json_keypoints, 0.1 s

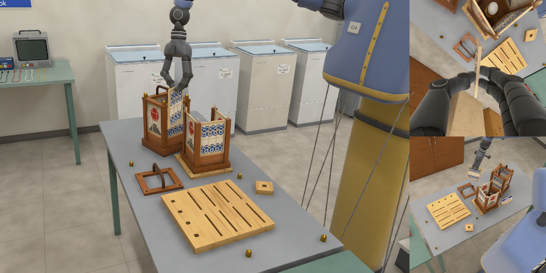R 826 -275 1210, 14 20 -97, -67 74 6, 0, tips 0 -13 176, 15 10 178, -15 10 178. Base. Camera 1362 958 1620, -43 -80 -42, -89 46 4
{"arm": {"points": [809.0, -299.9, 1326.7, 832.4, -282.8, 1209.8, 818.9, -267.9, 1211.0], "thumb": [0.0, -13.1, 175.9], "index": [15.2, 9.7, 177.7], "middle": [-15.2, 9.5, 177.7]}, "base": [0.0, 0.0, 0.000]}

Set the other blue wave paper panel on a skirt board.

{"arm": {"points": [763.9, -334.9, 1358.8, 790.8, -322.6, 1242.1, 780.8, -305.3, 1243.3], "thumb": [0.0, 4.8, 167.8], "index": [15.2, -4.3, 171.7], "middle": [-15.2, -3.9, 171.3]}, "base": [0.0, -0.1, 0.000]}
